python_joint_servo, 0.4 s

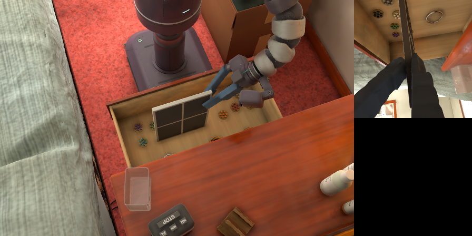R joints 13 20 -28 14 -15 27 130, 583 -55 229, -1 -75 -67, 100 -1 0, 11. Torso joints 152. Camera 1045 -329 1364, -36 13 -92, 33 94 0
arm.servo_j([0.235, 0.357, -0.494, 0.247, -0.264, 0.466, 2.271])
arm.gripper.move(0.011)
torso.move(0.152)

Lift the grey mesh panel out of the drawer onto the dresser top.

arm.servo_j([0.229, 0.350, -0.491, 0.249, -0.255, 0.467, 2.257])
arm.gripper.move(0.006)
